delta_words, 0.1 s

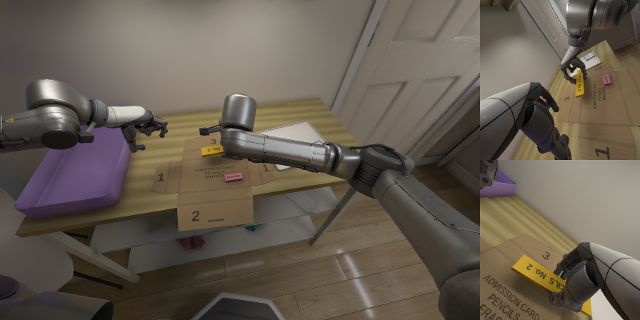R -40 469 484, 0 100 2, -20 -2 98, 31, tips 14 25 134, 26 72 136, 7 73 135, -11 47 60. L -259 405 430, 13 99 11, -74 17 -66, 31, tips 14 -18 123, 17 -83 124, 7 -47 80, -11 -44 71. Base. Head 7 48. Camera 530, 0 75 66, 100 0 0

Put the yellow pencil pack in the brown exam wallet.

R left 41 down 5 near 20 cw 4 close 14t501514497i499492498m500496499r500500500 L right 0 tipaway 0 open 1t500500500i500500500m501500500r499500500 B500500500 E500500
